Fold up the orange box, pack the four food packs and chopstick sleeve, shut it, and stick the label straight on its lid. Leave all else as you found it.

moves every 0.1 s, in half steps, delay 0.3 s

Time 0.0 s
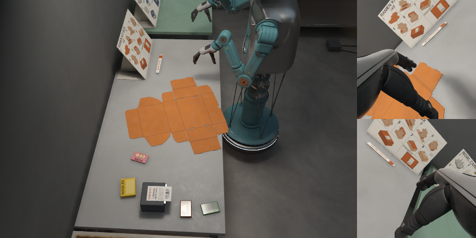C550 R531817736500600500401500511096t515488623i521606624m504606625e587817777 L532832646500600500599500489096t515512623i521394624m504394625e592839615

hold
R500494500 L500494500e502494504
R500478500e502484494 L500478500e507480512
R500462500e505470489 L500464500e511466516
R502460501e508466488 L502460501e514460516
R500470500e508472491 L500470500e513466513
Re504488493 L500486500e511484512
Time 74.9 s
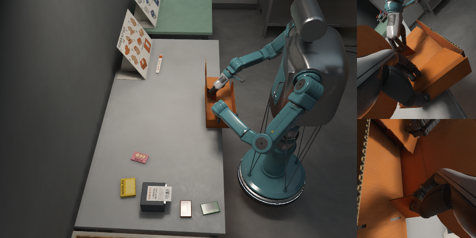C550 R543859605461591512436482425000t512540623i522550626m505554626e635822658 L547853551499600503501503400038t515482624i521425625m504431621e589807471

L500514500t500496500
L498512499t499496500
L498510499t499496500
L499510497503500499500t500496500
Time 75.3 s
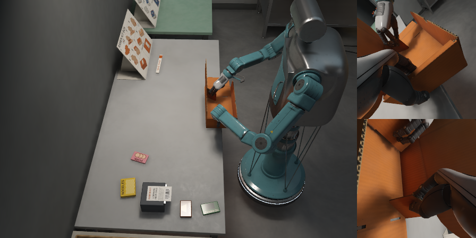C550 R543859604461591512436482425000t512540623i522550626m505553626e635822658 L547862550500600500501500400036t516478624i521429625m504425625e591810473

L499510497504500500500t500496500
L498510499504500500500t500497500
L498510499504500500500t500497500
L498510499504500500500t500497500
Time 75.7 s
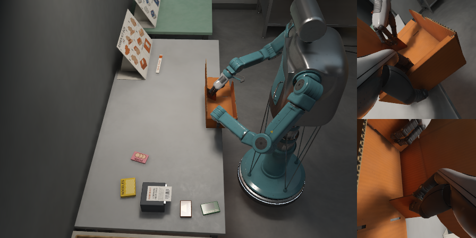C550 R543859604461591512436482425000t512540623i522550626m505553626e635822658 L547864550500600501501501400032t515473624i521426625m504425625e591810473

L499512497504500500500t500497500
L499512497504500500500
L500510500t500501500
L500506500503500499500t501489497i499509499m500505499
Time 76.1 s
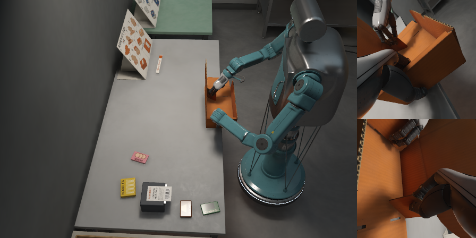C550 R543859604461591512436482425000t512540623i522550626m505553626e635822658 L547866550500600504501504400029t515469624i521426625m504425625e592811473

L500504500t503475490i499518496m500510498
Lt505464482i499525492m500513496
Lt504468483
L498498506t504469484i500520493m500509497
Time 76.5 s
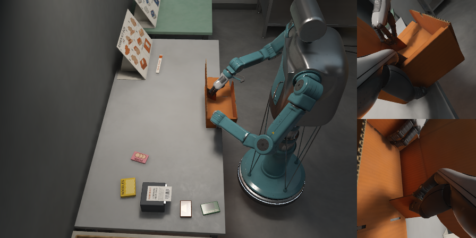C550 R543859604461591512436482425000t512540623i522550626m505553626e635822658 L547868550500600507501507400026t515467624i521427625m504426625e593812473

Lt503475487i500516494
Lt503474486i499517494m500506499
Lt503473485i499518493m500506498
Lt503472485m500507498
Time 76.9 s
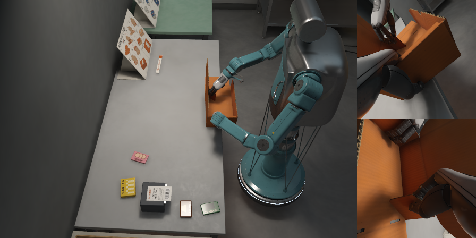C550 R543859605461591512436482426000t512540623i522550626m505552625e635822658 L547869549500600507501507400004t517456621i521438623m504436622e594812472

Li499519493
hold
hold
Lt503471484m501508497
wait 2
R499504497t502515495i498488495m500495497 Lt501483492i500511496m500504498
R498502499500500500500t500501500i500499500m500499500 Lt500498500i500501500m499500500
Rt500499500i500501500m500501500 Lt500501500i500499500m500499500
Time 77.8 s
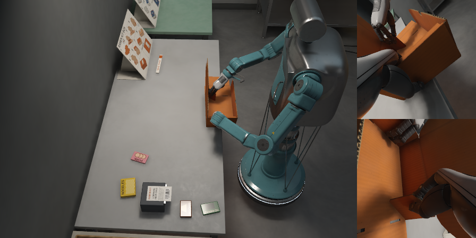C550 R543859605461591512436482426000t512540623i522550626m505552625e635822658 L547869549500600507501507400003t516456622i520439624m504437623e593812473

Rt500499500i500501500m500502500 Lt500501500i500498500m500498500
Rt500499499i500502500m500502499 Lt500501499i500498500m500498500
R500498500t501499500i501507502m500503500 L499496502t500501499i500498500m500497500
R504476500t502493500i501514501m500508500 L500478500t500512500i500492501m500492501
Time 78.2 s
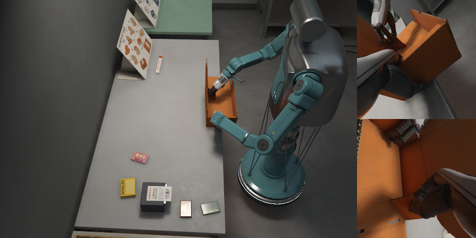C550 R543859605461591512435482426000t512537624i522551626m505553626e635822658 L547868550500600507501507400007t516459623i520437624m504436624e593812473

R509452501t504485500i500521498m500513500 L501458498t499517501
R515438503498496499500t503482500i499519498m500516500 L500444496t499514501m500496501
R521440509495490497500t502482500i499518499m500517500 L502438497498500499500t499507501i501500500m500500501
R526458519493480493500t500483501i499516501m500518500 L506428494m500502501
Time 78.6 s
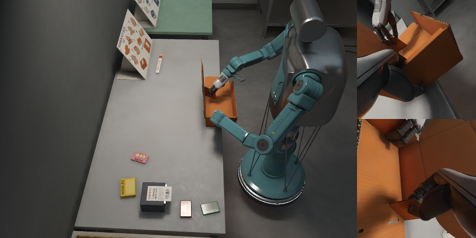C550 R543856605461591512436482426012t513532624i522558627m505559625e635822659 L547865550500600507501507400020t516466623i520432625m504430624e593811472

R530476527488472490500i500512501m500514500 L510424492498500499500
R533484531486468489500t500495500i500507500 L509450487493500500500m500501500
R531486532484468487500 L505486482487500499500
R530486531485468486500 L500512486
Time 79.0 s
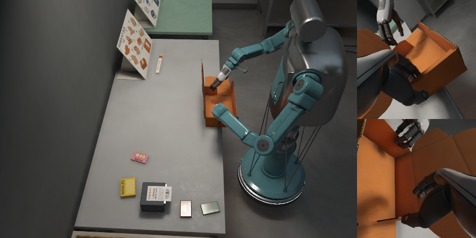C550 R548845607463593505443481420057t515510625i521582626m505581625e634817666 L548851549500600507501507400032t515477624i521430625m504429625e591807468

R530486531485468486500 L499524494496500500500
R531486532484468487500 L501530498
R529486533484468487500 L502538497
R528488530484468487500 L500540496i500498501m500497502
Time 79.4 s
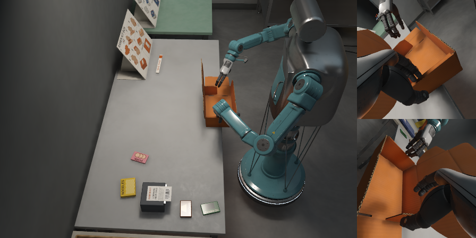C550 R555842613472595488461477411064t515507624i521586625m505586625e635806679 L548848546500600501501501400031t515477624i521430625m504431625e590804466

R529488528484468487500 Li500496502m499495503
R536492526482470488500 Li500494503m499493504
R542494520476474489500 Lm499492504
R553504510470482495500 Li500492502m499491504
